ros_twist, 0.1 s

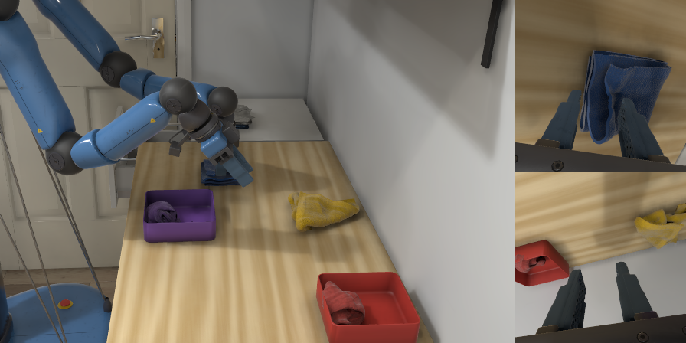R 599 -397 993, 62 -1 -78, 8 100 5, 37. L 574 -30 847, 0 35 -94, 2 94 35, 44. Base. Camera 453 -1630 1590, 13 89 -43, 99 -12 3

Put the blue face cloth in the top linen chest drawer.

right_twist: {linear: {x: 0.000, y: 0.000, z: 0.000}, angular: {x: 0.00, y: 0.00, z: 0.00}}
right_gripper: {position: 0.037}
left_twist: {linear: {x: 0.000, y: 0.000, z: 0.000}, angular: {x: 0.00, y: 0.00, z: 0.00}}
left_gripper: {position: 0.044}
cmd_vel: {linear: {x: 0.000, y: 0.000}, angular: {z: 0.00}}
